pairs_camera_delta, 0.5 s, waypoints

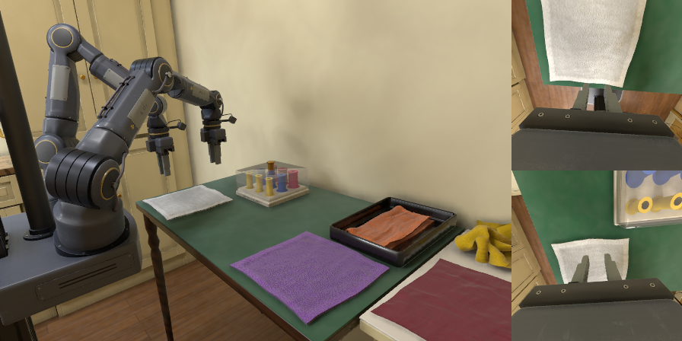R -153 -39 1200, 6 96 26, 61 17 -77, 28. L -312 3 1085, 7 96 26, 61 17 -78, 28. Base. Camera 412, -7 -96 -27

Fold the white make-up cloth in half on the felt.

R: position x=-1 y=+0 z=+0 | L: position x=-1 y=+0 z=+0 | base forward=-16 left=+104 turn_left=-0.1
